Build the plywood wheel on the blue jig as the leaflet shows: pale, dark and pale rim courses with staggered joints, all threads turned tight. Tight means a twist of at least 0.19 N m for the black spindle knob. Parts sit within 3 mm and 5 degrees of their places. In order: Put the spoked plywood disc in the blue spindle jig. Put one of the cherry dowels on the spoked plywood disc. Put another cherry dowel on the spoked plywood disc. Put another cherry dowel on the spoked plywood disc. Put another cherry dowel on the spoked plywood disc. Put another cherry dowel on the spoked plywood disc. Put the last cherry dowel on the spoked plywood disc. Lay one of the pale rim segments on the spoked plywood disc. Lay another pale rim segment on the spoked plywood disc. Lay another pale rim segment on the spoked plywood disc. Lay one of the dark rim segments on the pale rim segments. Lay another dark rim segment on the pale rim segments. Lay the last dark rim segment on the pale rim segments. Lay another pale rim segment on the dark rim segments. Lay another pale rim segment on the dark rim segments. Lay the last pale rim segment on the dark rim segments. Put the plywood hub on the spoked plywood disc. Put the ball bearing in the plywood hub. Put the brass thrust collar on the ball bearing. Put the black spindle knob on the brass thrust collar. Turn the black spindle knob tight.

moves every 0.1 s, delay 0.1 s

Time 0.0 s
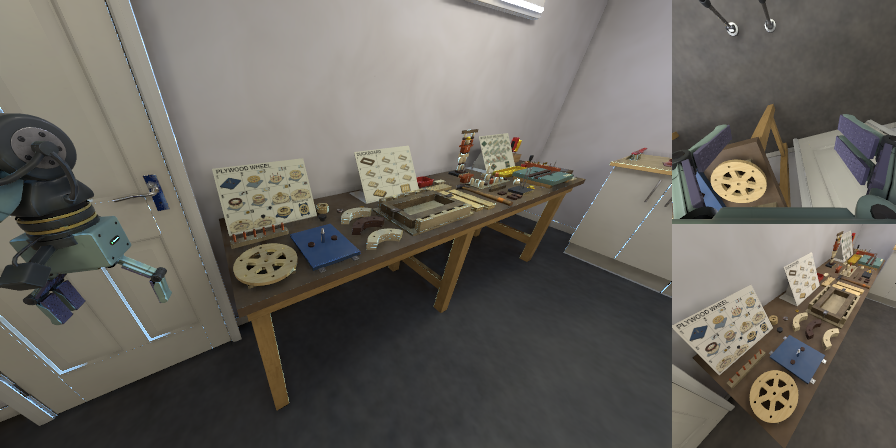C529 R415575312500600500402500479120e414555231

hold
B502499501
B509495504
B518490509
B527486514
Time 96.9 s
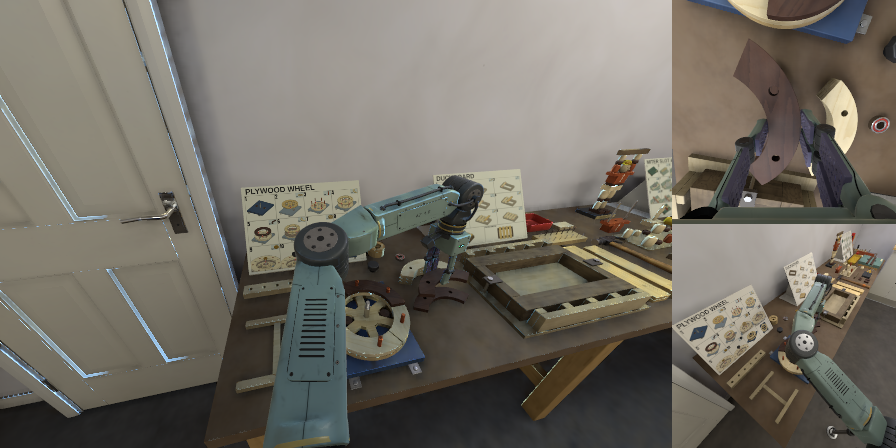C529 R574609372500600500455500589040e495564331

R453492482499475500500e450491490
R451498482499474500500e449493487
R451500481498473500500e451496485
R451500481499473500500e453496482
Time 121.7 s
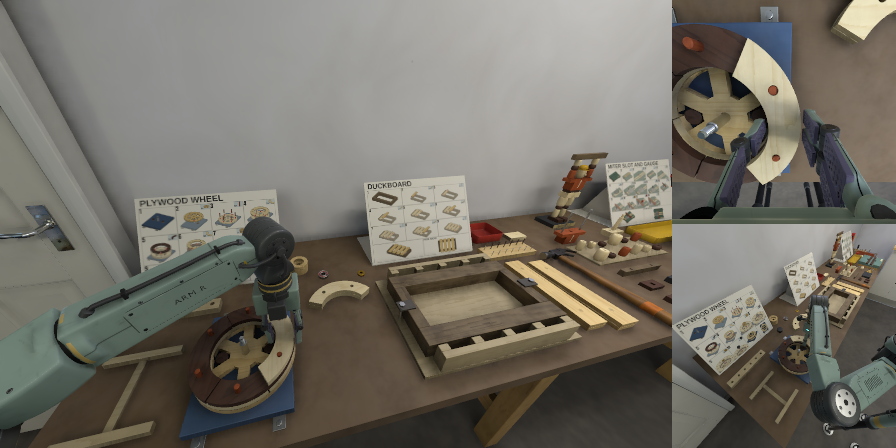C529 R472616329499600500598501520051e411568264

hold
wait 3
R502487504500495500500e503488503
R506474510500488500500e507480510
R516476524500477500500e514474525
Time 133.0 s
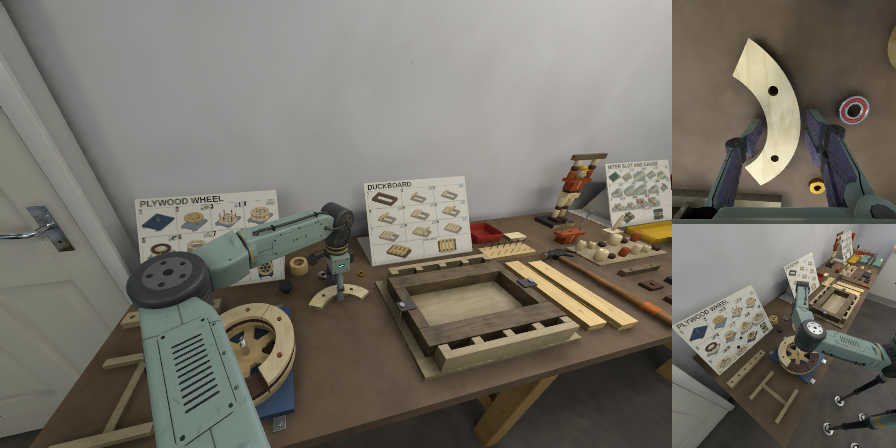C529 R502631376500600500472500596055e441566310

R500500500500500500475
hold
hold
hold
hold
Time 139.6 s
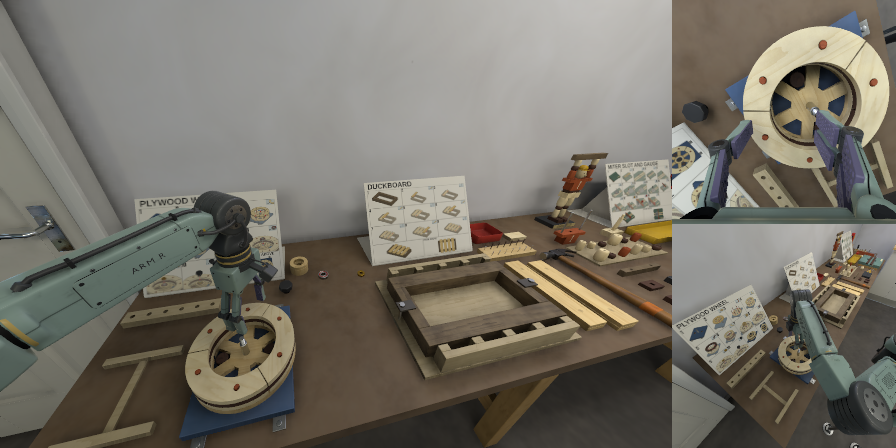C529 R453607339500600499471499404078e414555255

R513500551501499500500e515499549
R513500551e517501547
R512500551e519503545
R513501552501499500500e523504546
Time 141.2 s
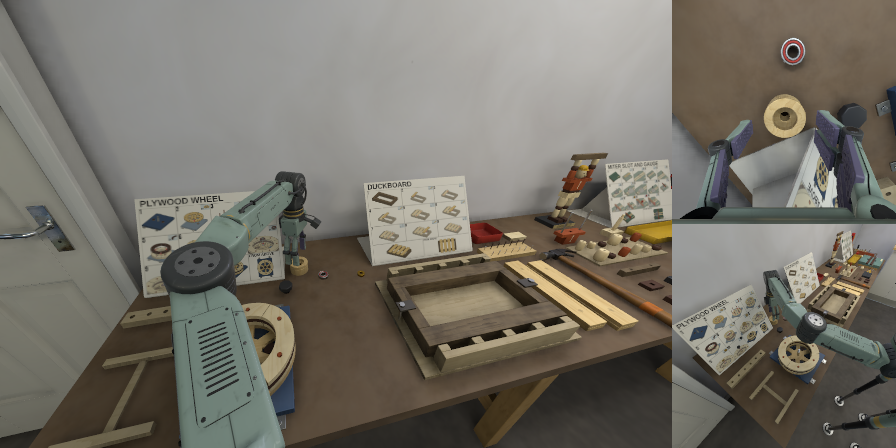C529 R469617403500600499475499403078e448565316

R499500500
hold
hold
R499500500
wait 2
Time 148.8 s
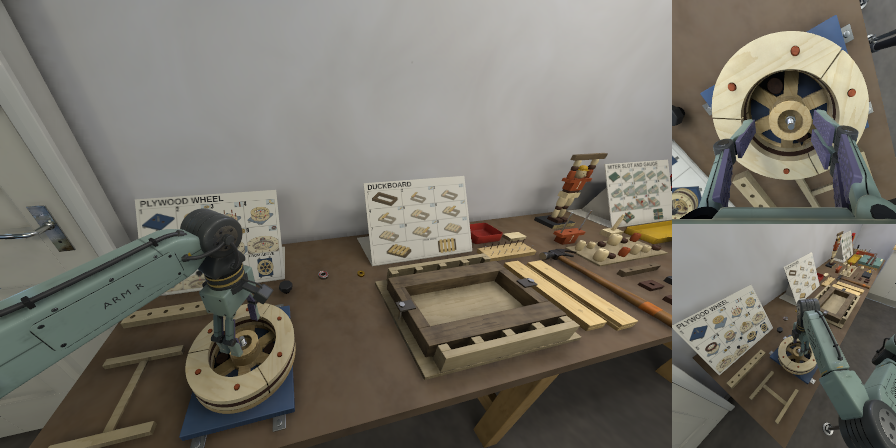C529 R452609328500600500474500403068e412558246

R524495542e511489548
R526499545e514491550
R526500546e516495549
R526500545e518499548
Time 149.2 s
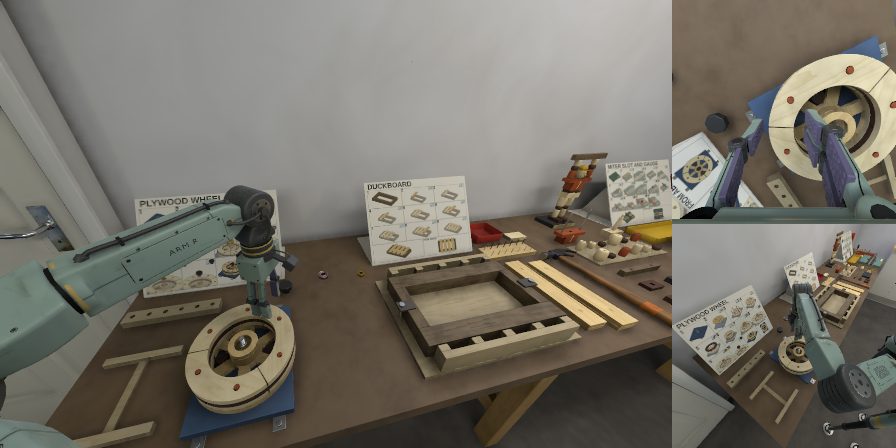C529 R463607346500600499474499403052e416553266

R526500545e520500546
R526500546e523501545
R525501545e525502543
R526501545e528503541
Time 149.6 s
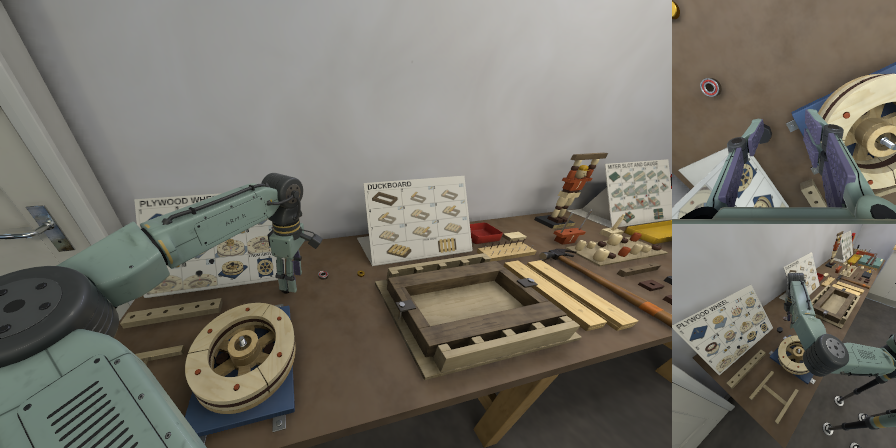C529 R474607366500600499474499403052e426553287

R525501545e530504539
R525503545e532507538
R524508543e533509535
R520520536
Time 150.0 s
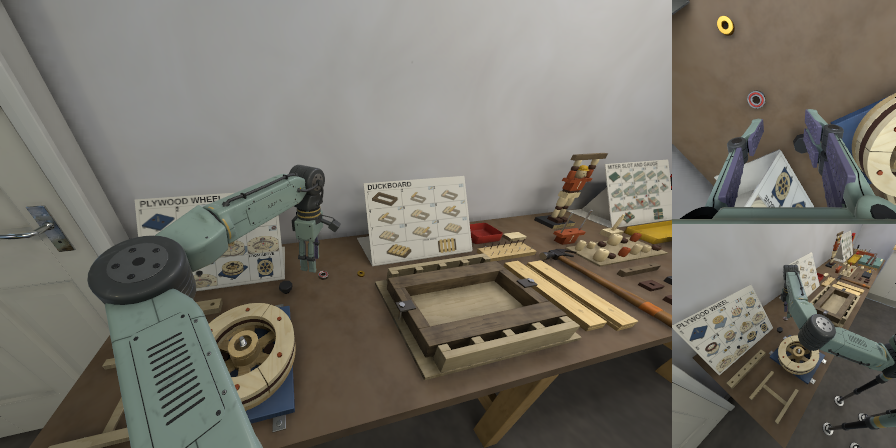C529 R485608385500600499474499403052e439555305

R514529526
R508529515
R502523506
R499513501
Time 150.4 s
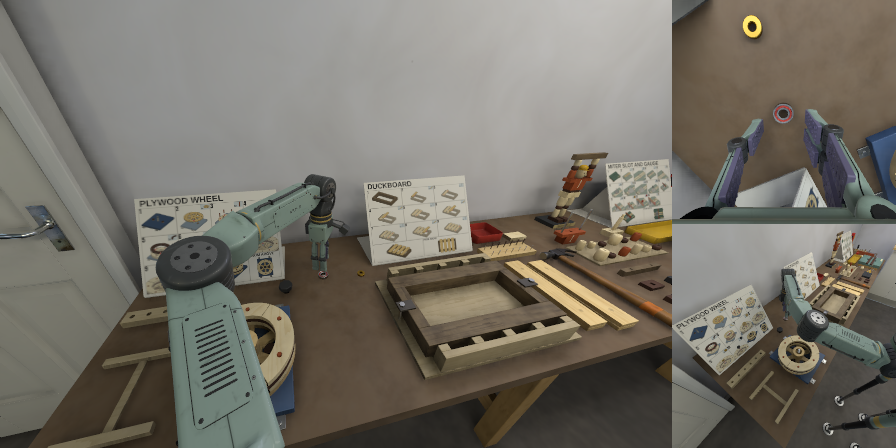C529 R491618394500600499474499403052e449562315

hold
hold
hold
R500511499
R500521499e497506500
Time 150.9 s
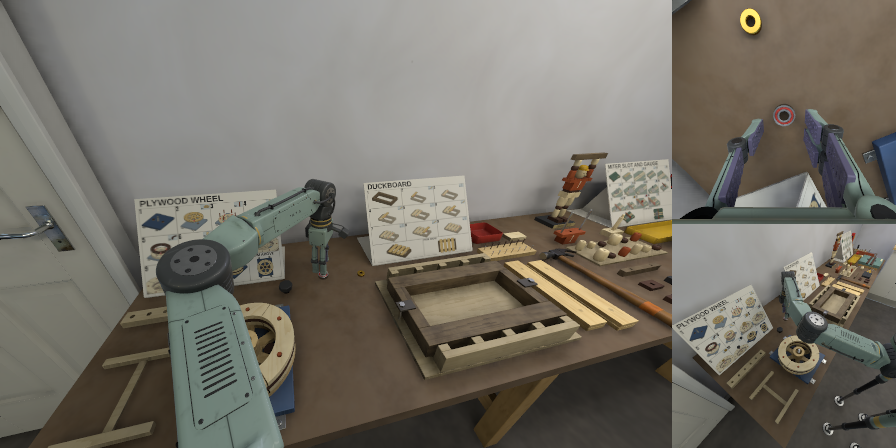C529 R491620395500600500474500403052e448563315

R500522500
R500515500
R500508500
R500503500
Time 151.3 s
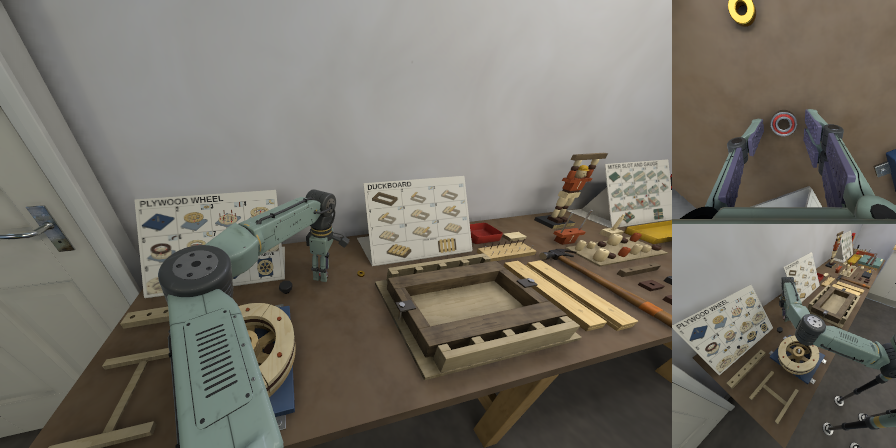C529 R491629394500600499474499403052e447567315

hold
R500500500500499500470
hold
hold
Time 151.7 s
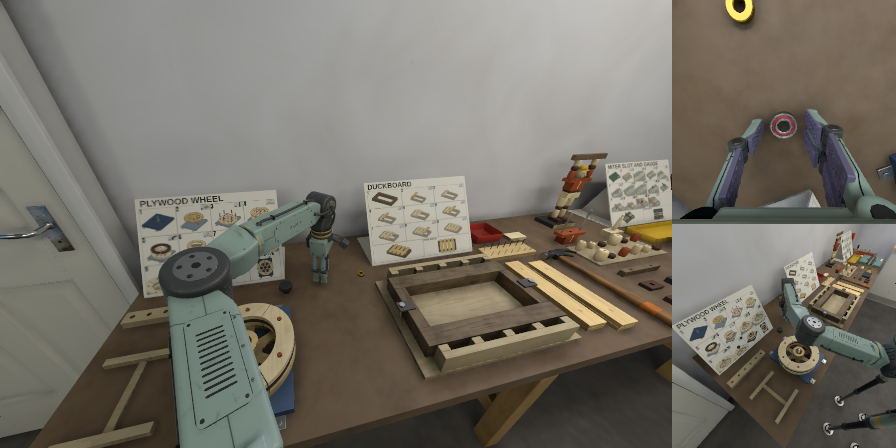C529 R491629394500600500475500403051e447567315

hold
hold
hold
hold
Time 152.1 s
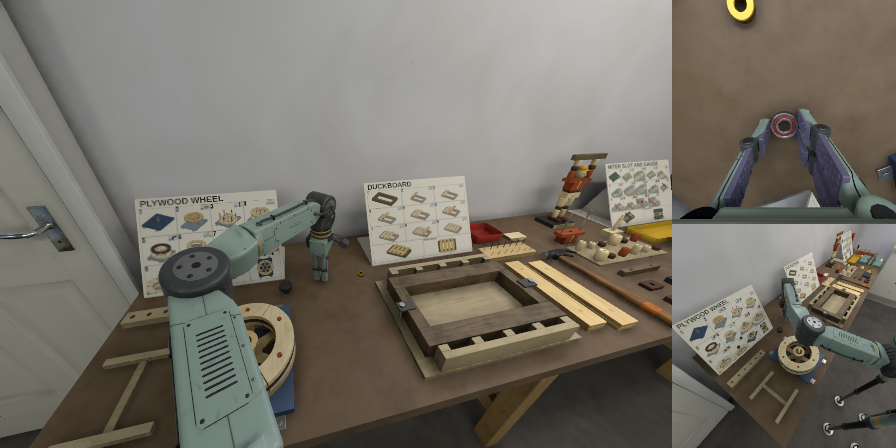C529 R491629394500600500475500403033e447567315

hold
hold
hold
R500486499
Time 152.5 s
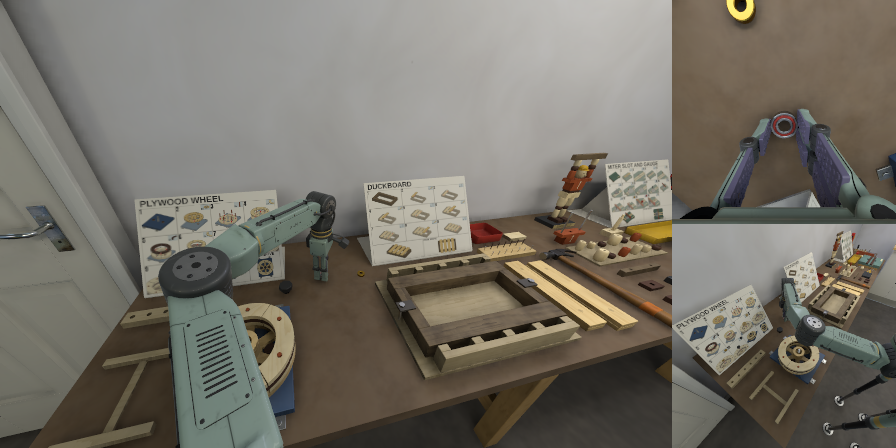C529 R491629394500600500475500403033e447567315

R499470498
R496458494e499478492
R493455488e495475487
R488460477e486478480
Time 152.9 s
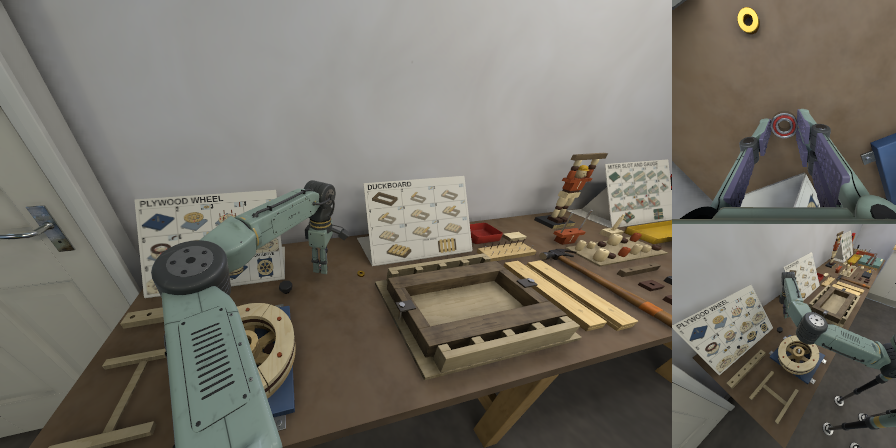C529 R490618393500600500475500403033e447562314

R482470468e478482473
R477482462e471487466
R475493458e469492463
R474498455e468495459
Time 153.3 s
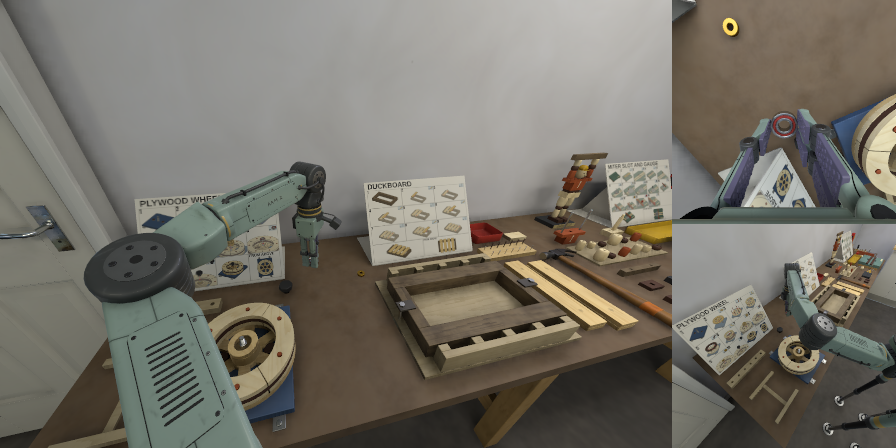C529 R482604378500600501475501403033e434552298

R474500455e470498458
R475500456e474498458
R474501456e476499456
R474501455e478501454
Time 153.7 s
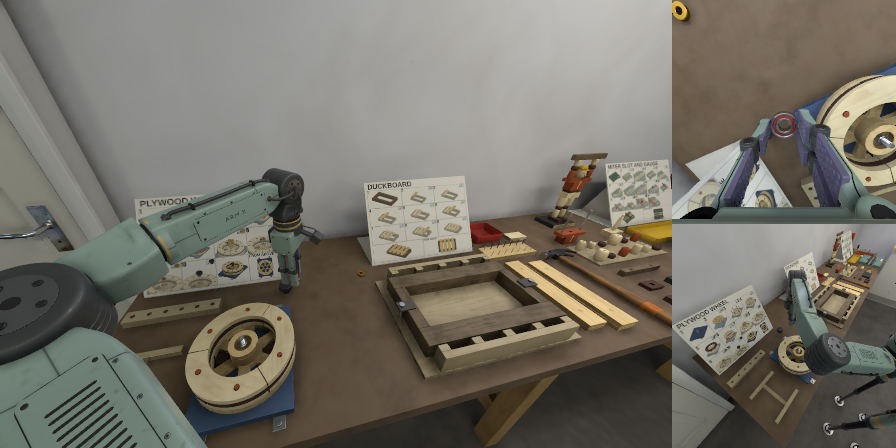C529 R472604361500600501475501403033e425551284

R474501455e481503453
R474501455e484504452
R474501455e486505451
R475501458e489506453
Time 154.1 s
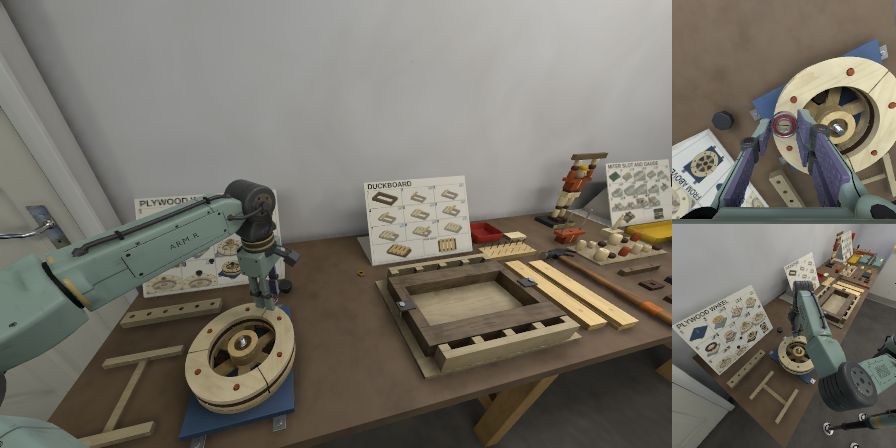C529 R461604342500600501475500403033e416552263

R478502462e492507456
R484505471e495507467
R490507483
R495506493
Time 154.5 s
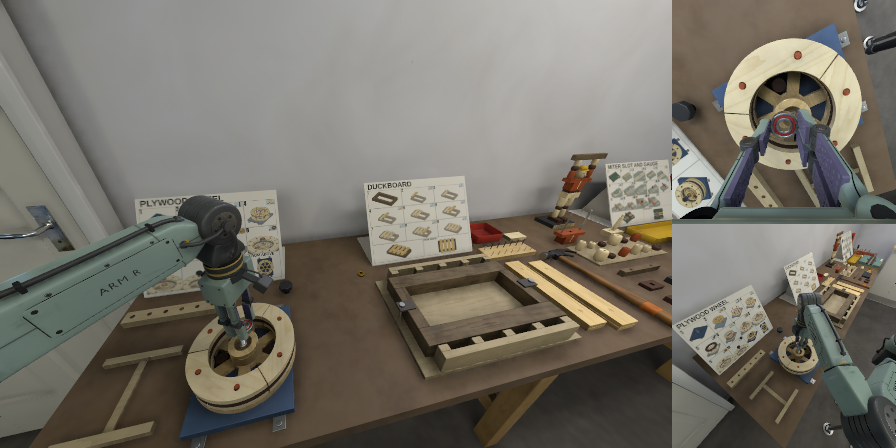C529 R452605326500600500475500403033e413555245

hold
R500500500
hold
R500501500
R500505500500501500500
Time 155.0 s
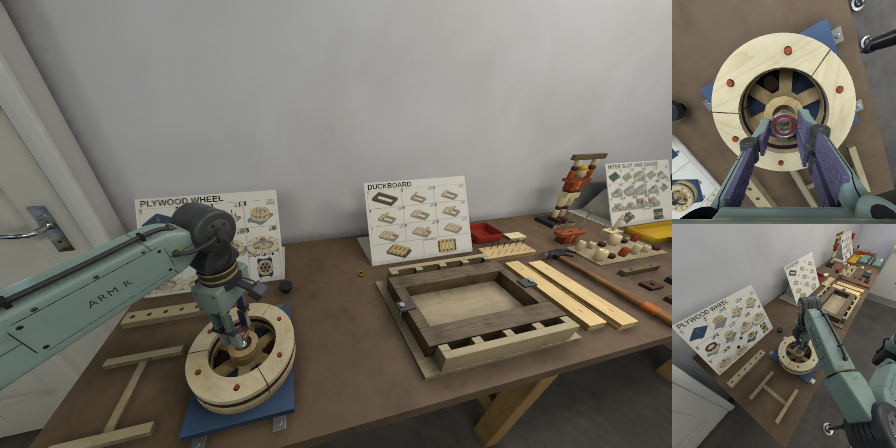C529 R450607324500600500475500403033e412556243

R500509499
R500511500
R500511500501500500500
R501511500
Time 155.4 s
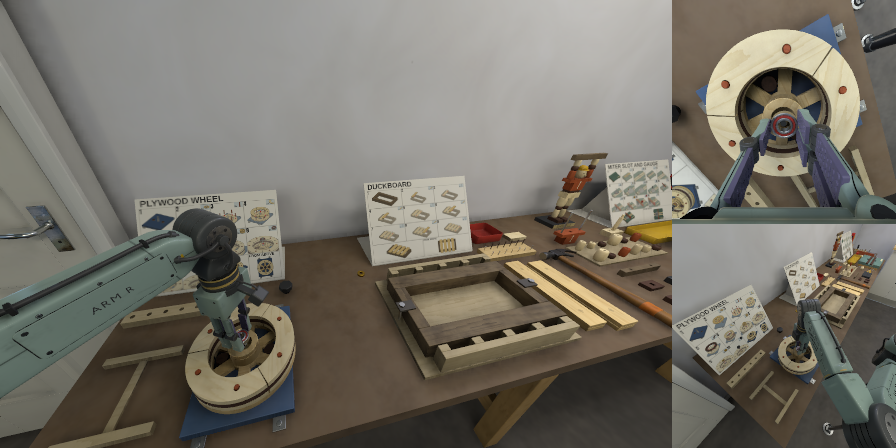C529 R450611324500600500474500403033e412559243

R500510500
R500506500
hold
hold
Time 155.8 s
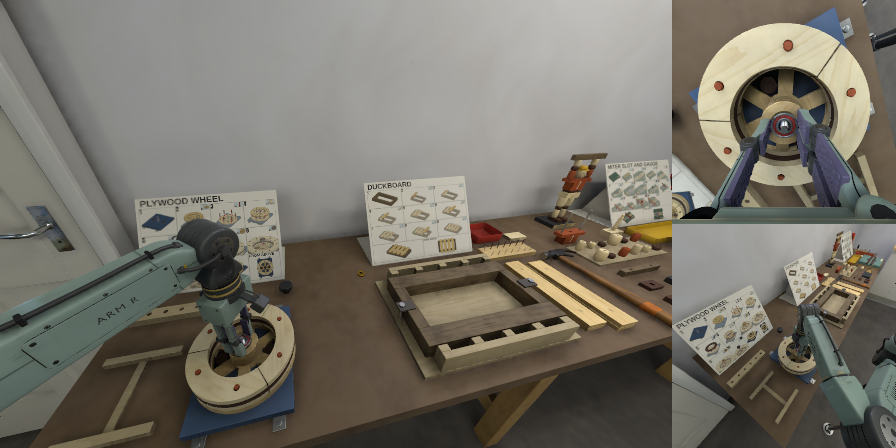C529 R450614324500600500474500403033e411560243

R500500500500500500512
hold
hold
hold
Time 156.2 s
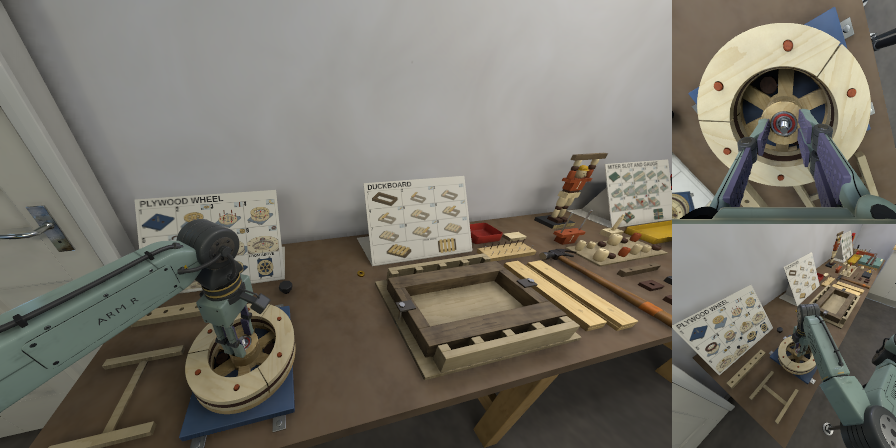C529 R450614324500600500474500403039e411560243

hold
hold
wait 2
R502486502
R506474507500500500497e506484510
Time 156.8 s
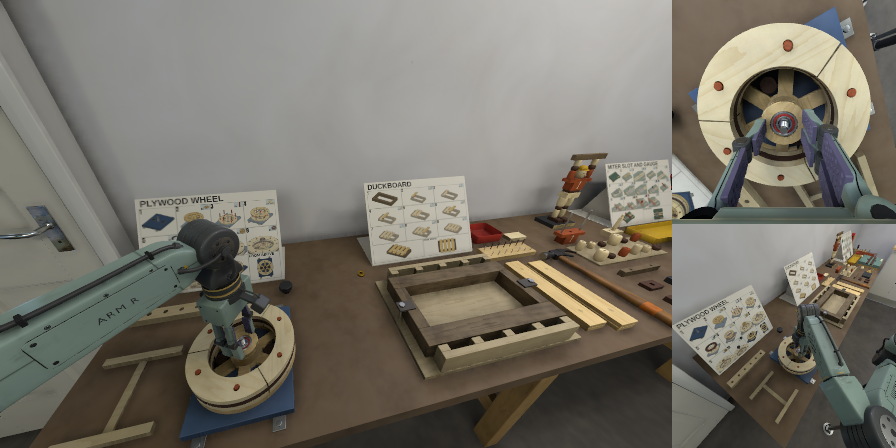C529 R450614324500600500474500403045e411560243

R519479519e507483526
R532489532e509485544
R538496538e512488552
R539498539e512500556
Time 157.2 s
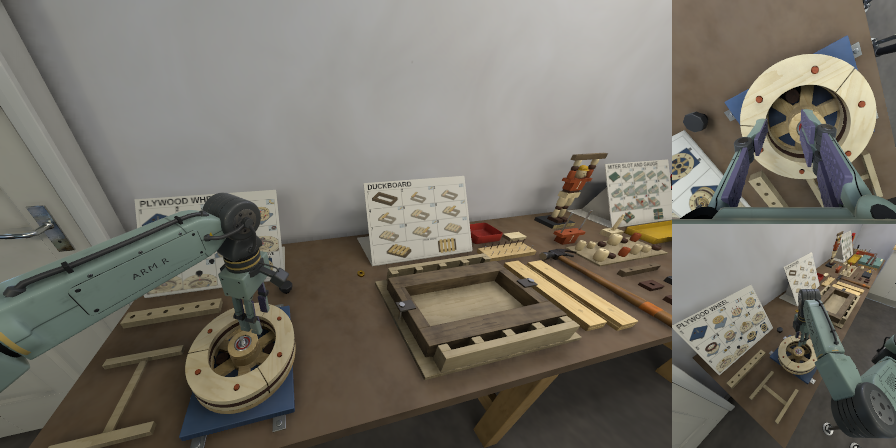C529 R460606334500600500474500403042e414554254

R539500538e513510557
R539501539
R539501540
R539500539
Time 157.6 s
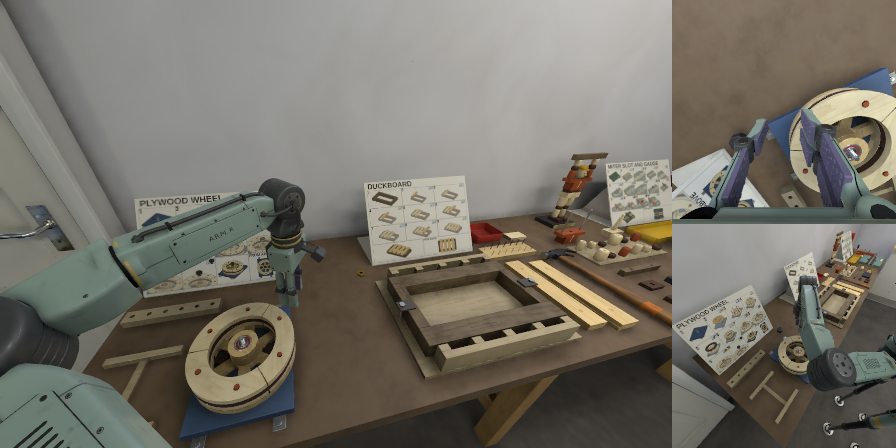C529 R480605353500600499474499403042e423554283

R539500539
R539500539e532498542
R539500539e536498540
R538500538e537500537
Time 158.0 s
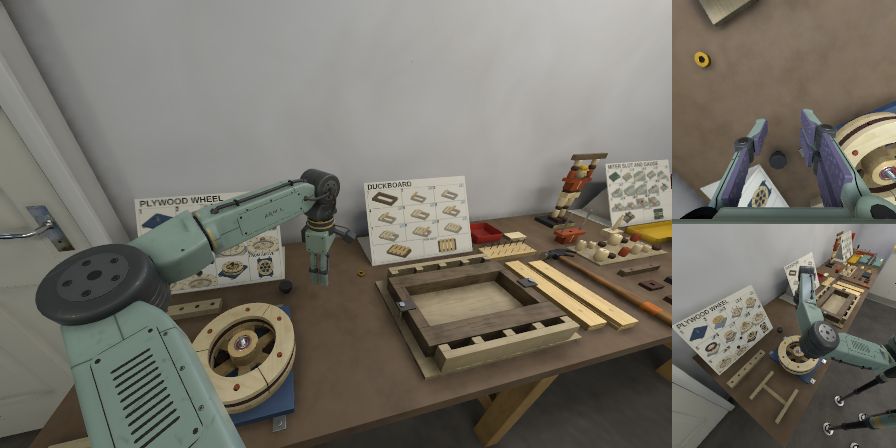C529 R495606368500600499474499403042e434554298

R538500539e540503536
R538501539e542505534
R539505539e545507532
R537510538e544511528
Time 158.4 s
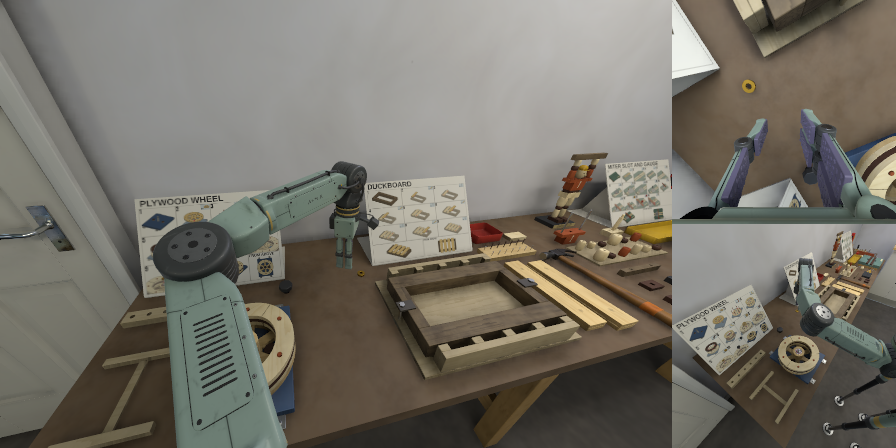C529 R512606385500600499474499403042e451555314

R529524531e535515522
R519535521
R510534512
R503526505
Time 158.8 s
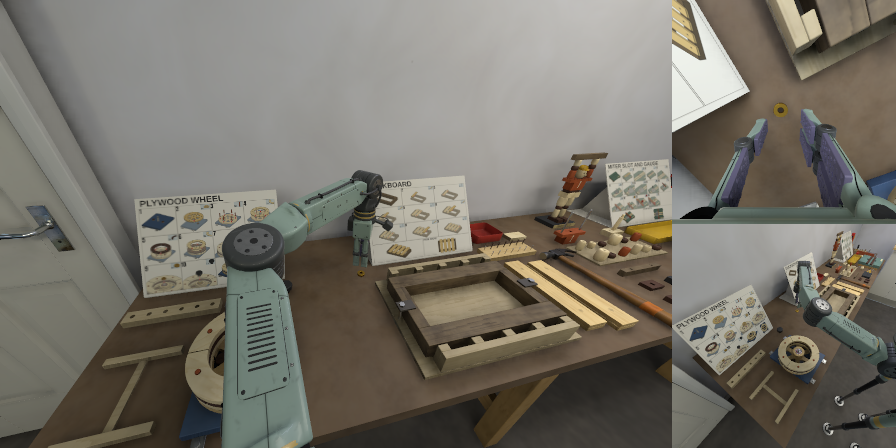C529 R523617396500600499474499403042e468561325

R500513501
R499504500
hold
hold
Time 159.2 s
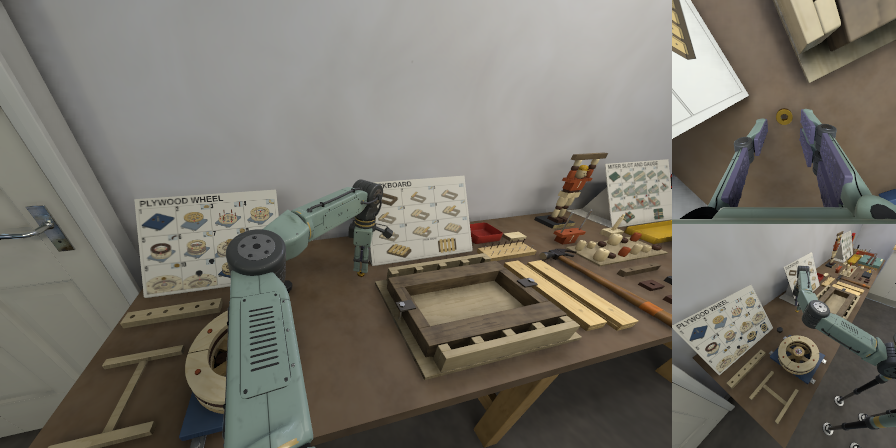C529 R524622397500600500474500403042e468565326

R499511500
R499521500
R499522500e498507501
R500516500
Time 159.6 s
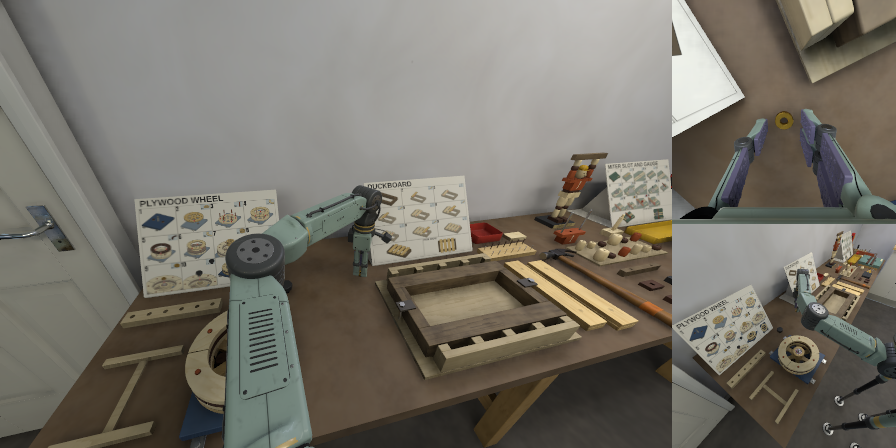C529 R523627397500600500474500403042e467567326

R500508500
hold
hold
R500499500500500500471
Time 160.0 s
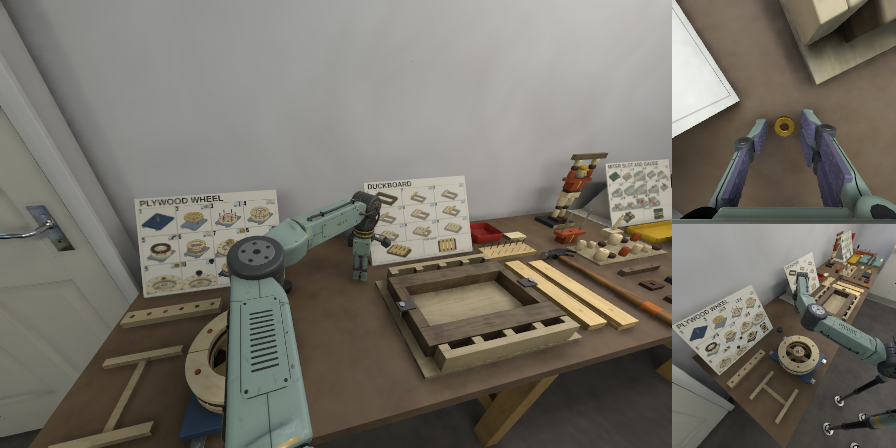C529 R523630397500600500474500403042e466569326

hold
R500500500
hold
hold
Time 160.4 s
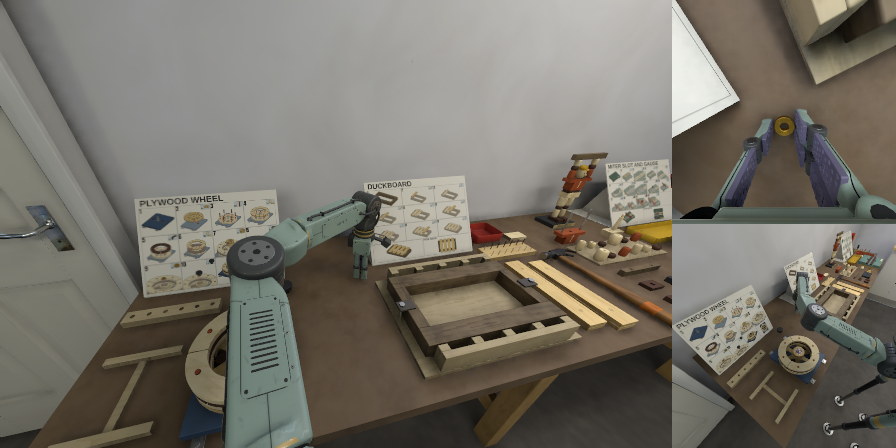C529 R523630397500600500474500403024e466568326

hold
hold
hold
hold
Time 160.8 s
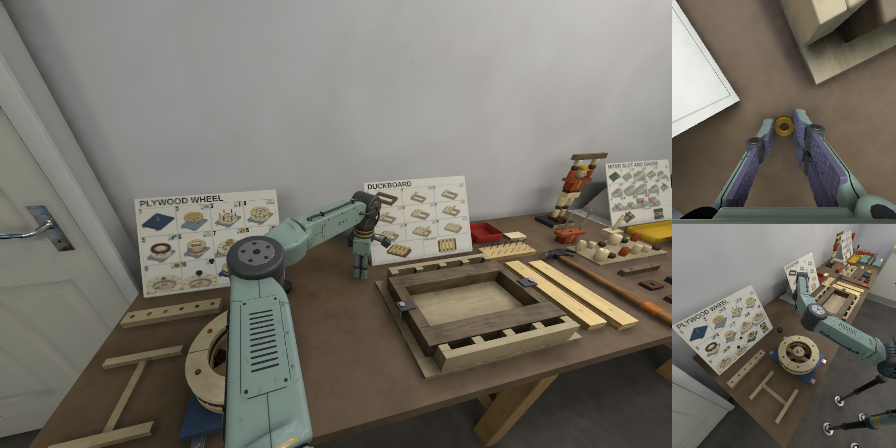C529 R523630397500600500474500403024e466569326

hold
R499484499
R498467498
R493455493
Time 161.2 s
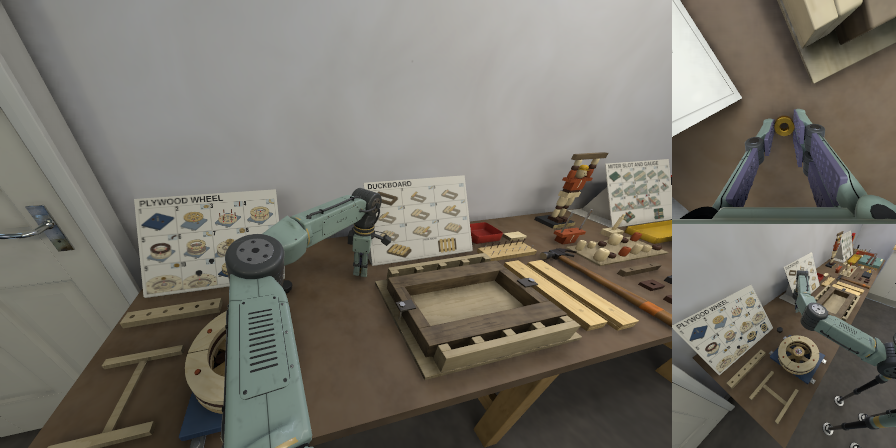C529 R523626396500600500474500403024e466567326

R487453487e489474488
R478462478e477475482
R470472469e465481476
R464486464e458489471
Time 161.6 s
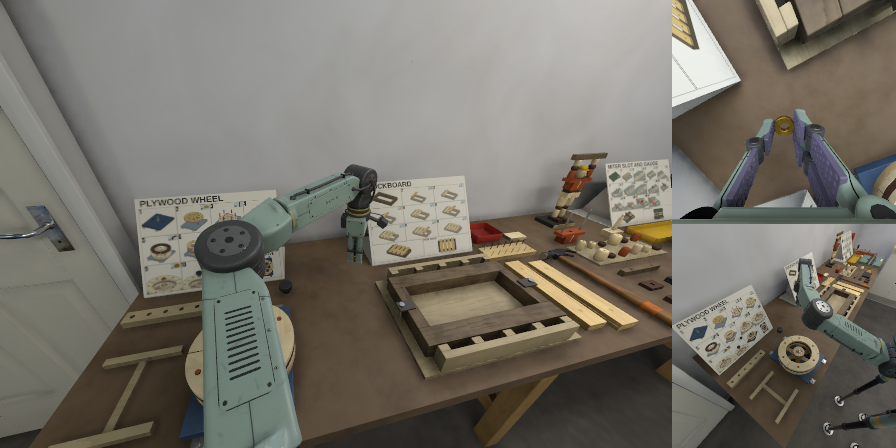C529 R514607387500600501474501403024e456556318

R461495461e456493467
R460500460e457496465
R460500460e460497463
R460501460e463497460
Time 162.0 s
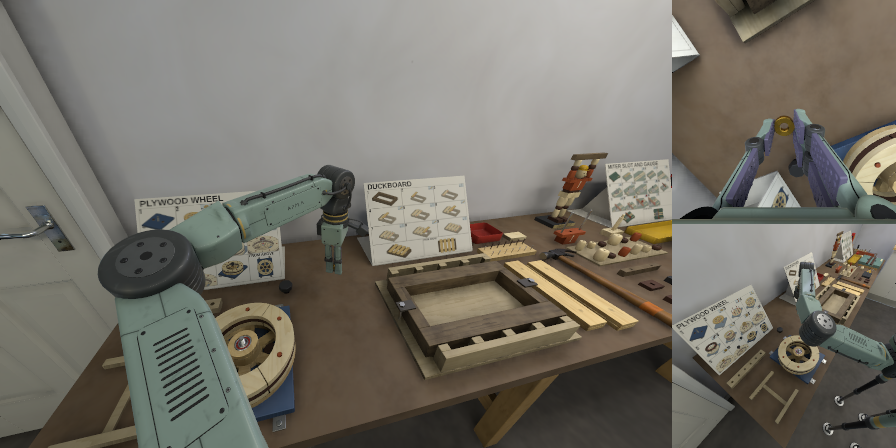C529 R499606373500600501474501403024e442554307

R461501461
R461500461
R460501460
R460501460e473504452
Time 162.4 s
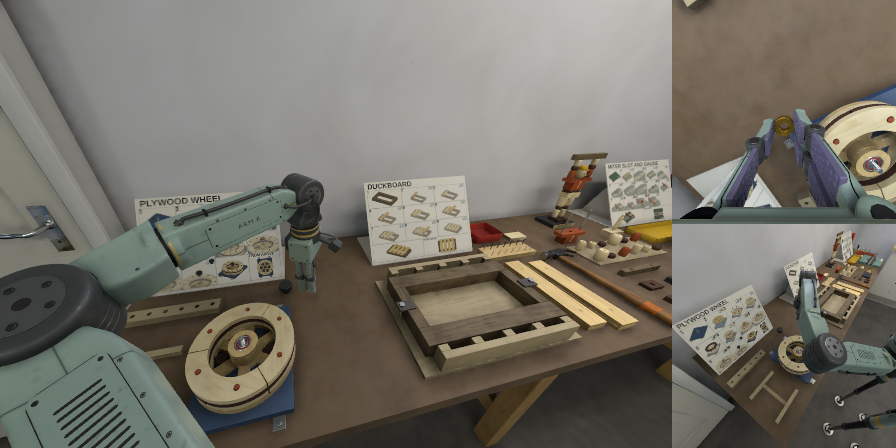C529 R482605356500600501474501403024e426553288

R460501460e477503450
R461500460
R460501460
R461501462
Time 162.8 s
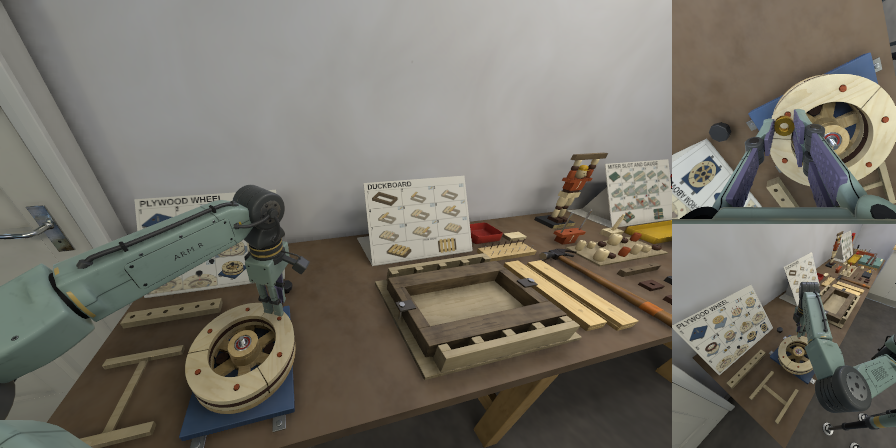C529 R463605337500600501474501403024e414557261

R464502464e490510452
R474505473e495507464
R483508483
R492506493
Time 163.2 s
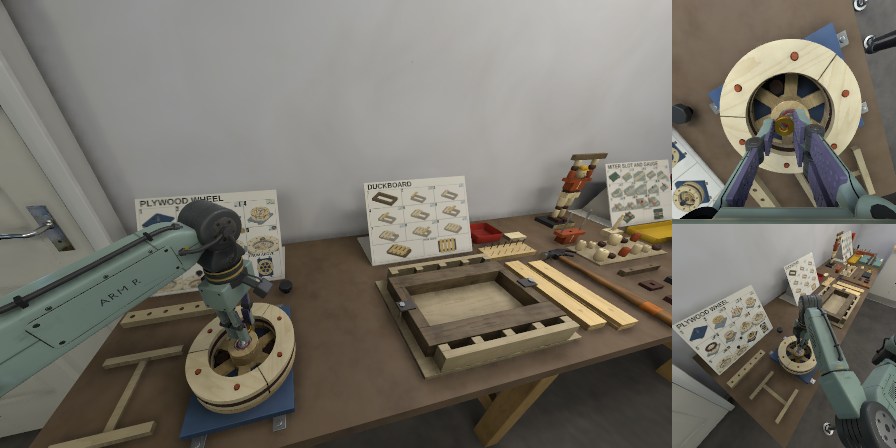C529 R452607325500600501474501403024e411560246

hold
hold
hold
R500503500
R500507500
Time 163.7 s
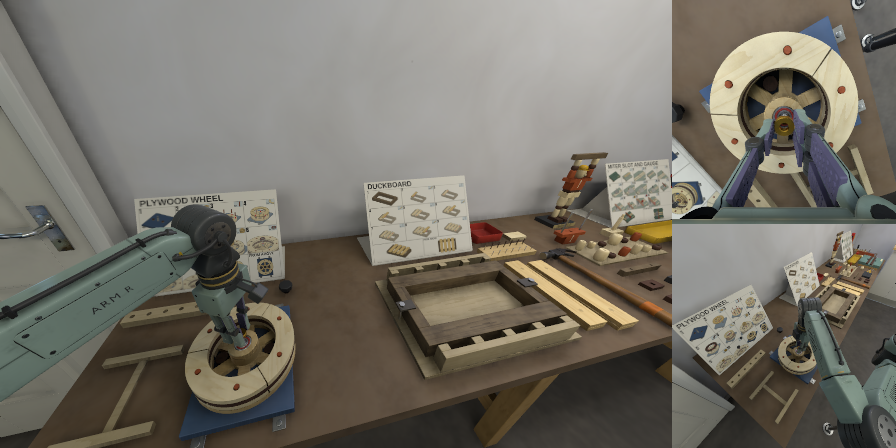C529 R450608324500600500474500403024e411561244

R500509500
R500510500
R500510500
R500509500
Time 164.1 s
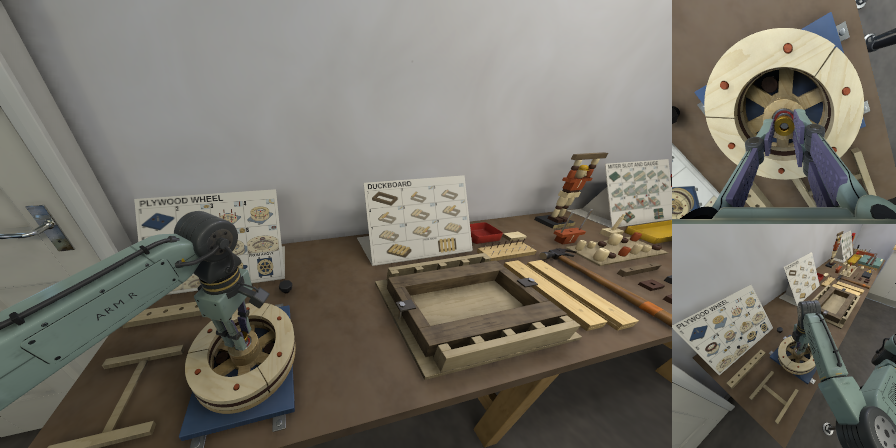C529 R450611324500600500474500403024e410563244

R500505500
hold
hold
R500500500500500500518
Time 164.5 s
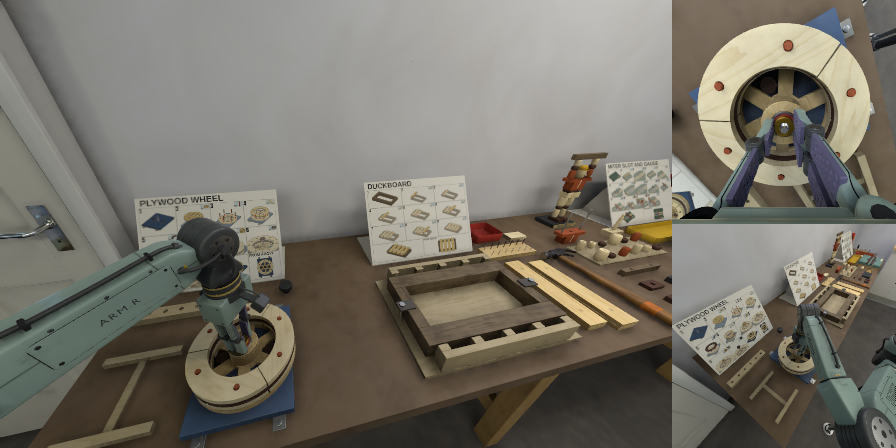C529 R450614324500600500474500403024e410564244

hold
hold
hold
hold
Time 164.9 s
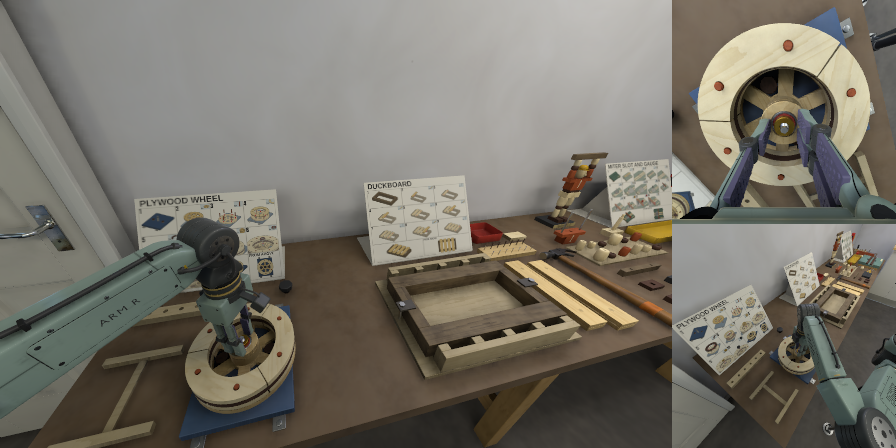C529 R450614324500600500474500403038e410564244

hold
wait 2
R501487502
R502476507500500500516
R505478524e505485525
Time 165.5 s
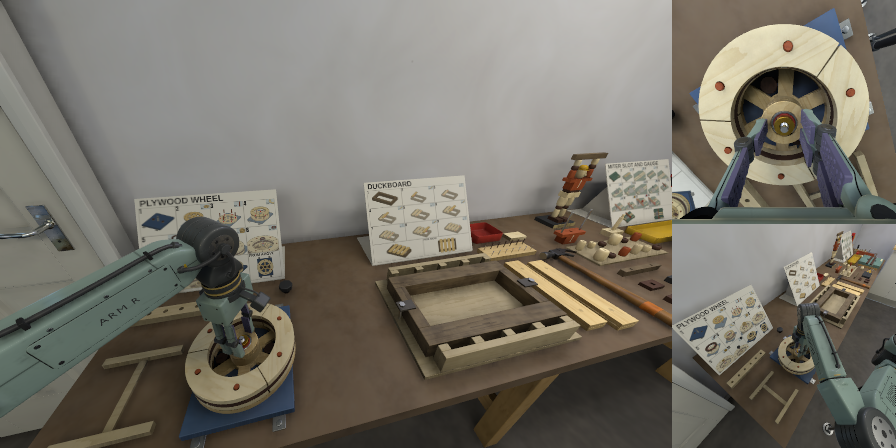C529 R451612324500600500474500403042e410563244

R509488542e507487542
R512495552e510491551
R512499552e512495550
R512500551e514498549
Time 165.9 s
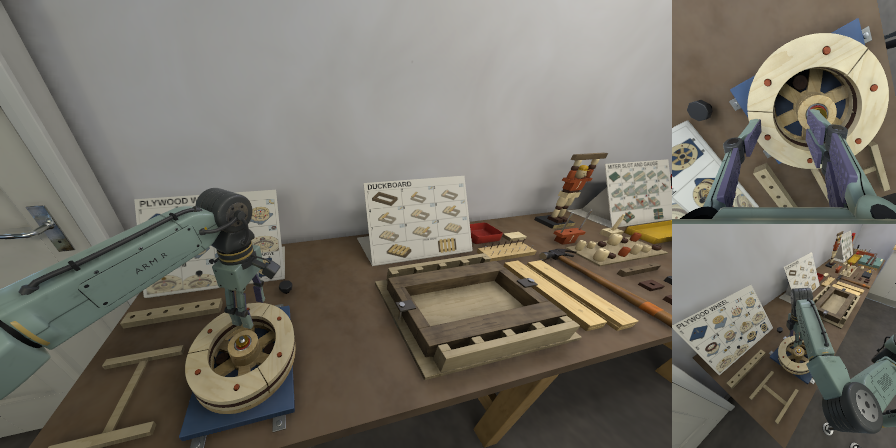C529 R454605340500600500474500403058e413558260

R512501551e517499547
R512503552e520500546
R511506551
R509516542
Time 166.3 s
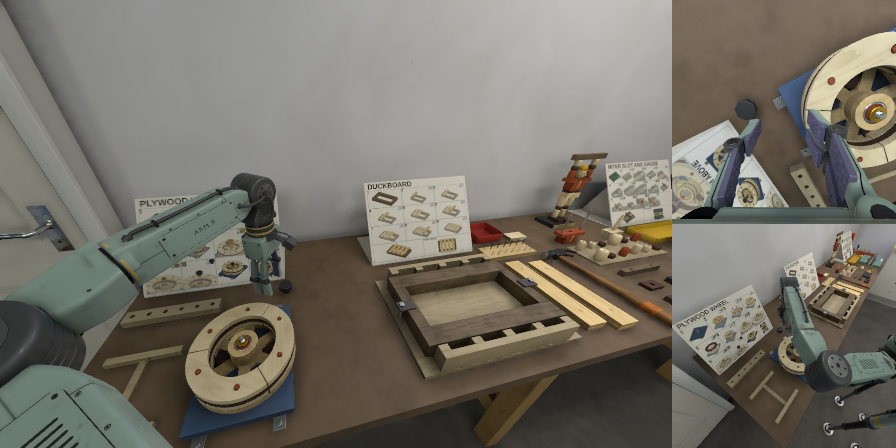C529 R459606362500600499474499403058e421558282

R507526534
R504528520
R502522507
R500512501
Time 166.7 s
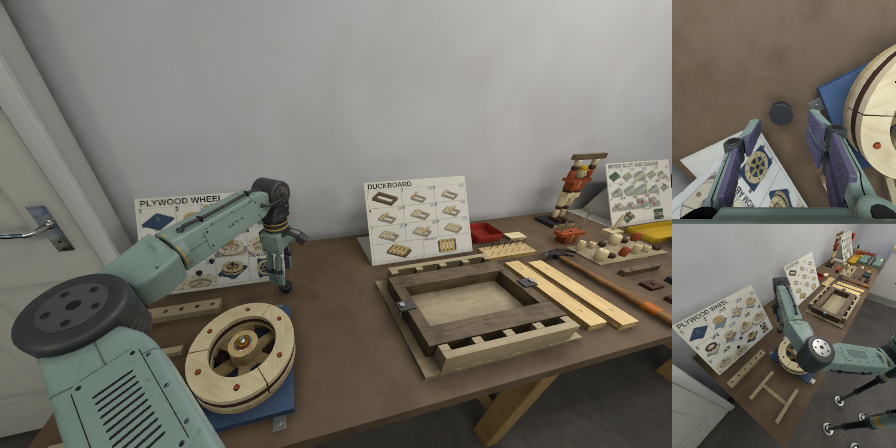C529 R463616377500600499474499403058e427564295

hold
R500501500
hold
R500502500500497500500
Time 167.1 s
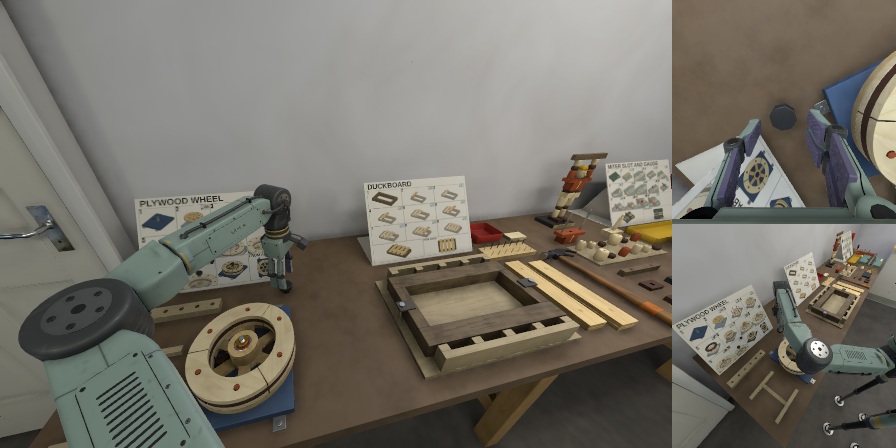C529 R463618377500600500474500403058e426565294

R499510501500485500500e500498499
R499519501500475500500
R500521500500481500500
R500517500500493500471
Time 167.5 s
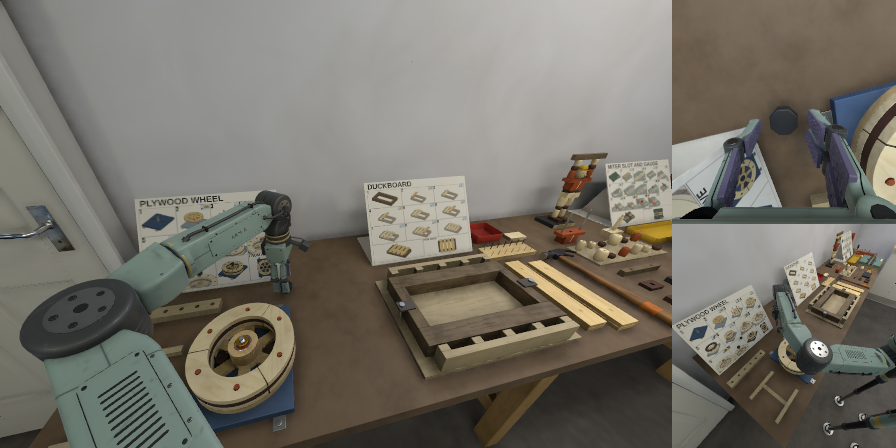C529 R462623377500600500498500400058e426565294

R500509500
hold
R500500500
hold
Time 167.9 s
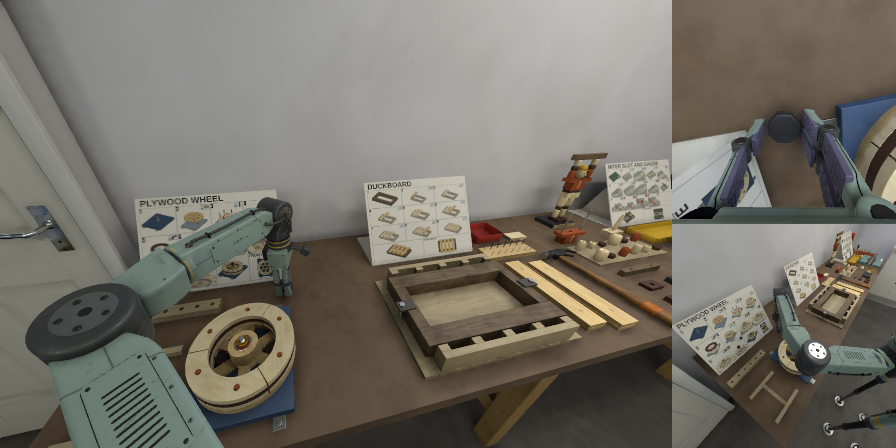C529 R463627377500600500500500400042e426567295

hold
hold
hold
hold
